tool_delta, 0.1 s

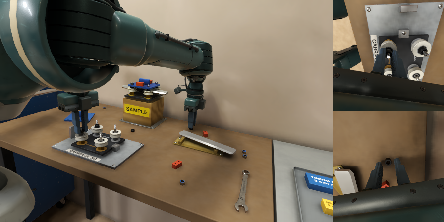R 128 340 856, 0 100 0, 41 0 91, 27. L -260 292 644, 0 100 0, 64 0 77, 15. Base. Camera 365, 2 32 95, 100 -6 0

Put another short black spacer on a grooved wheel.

R502499511500501501473 L500500508500500500515
